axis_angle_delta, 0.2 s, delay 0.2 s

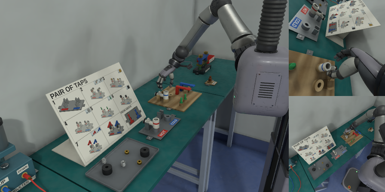R 433 -354 101, 2 -4 -100, 79 61 -1, 42, tips 12 12 105, 20 67 105, 5 67 105, -8 34 56. Base. Camera 228 861 639, 23 -87 -43, -97 -25 -3

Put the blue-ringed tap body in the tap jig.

position: 0.0 0.0 -0.4; rotation: 0.53 0.28 0.80 4.6; gripper: 4.2; thumb: 0.0 0.0 0.0; index: 0.1 0.0 0.0; middle: 0.0 0.0 0.0; ring: 0.0 0.0 0.0
base: 0.0 0.0 0.0
